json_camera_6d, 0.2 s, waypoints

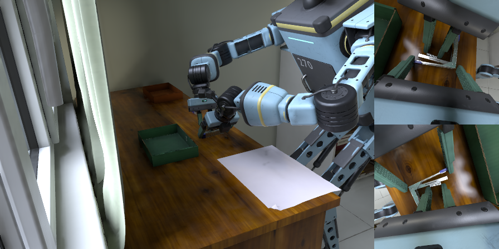R 74 17 1187, 13 99 6, -98 14 -17, 24. L 99 26 1157, -19 49 85, 93 -20 32, 100. Base. Camera 492, -6 -92 -38
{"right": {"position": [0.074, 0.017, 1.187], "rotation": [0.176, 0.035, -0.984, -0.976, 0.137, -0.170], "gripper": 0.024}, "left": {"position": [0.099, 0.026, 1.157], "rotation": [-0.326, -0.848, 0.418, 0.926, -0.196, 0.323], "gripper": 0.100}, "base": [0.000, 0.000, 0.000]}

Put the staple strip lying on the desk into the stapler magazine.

{"right": {"position": [0.074, 0.019, 1.187], "rotation": [0.175, 0.031, -0.984, -0.976, 0.137, -0.169], "gripper": 0.019}, "left": {"position": [0.099, 0.026, 1.158], "rotation": [-0.323, -0.850, 0.415, 0.927, -0.195, 0.321], "gripper": 0.090}, "base": [0.000, 0.000, 0.000]}
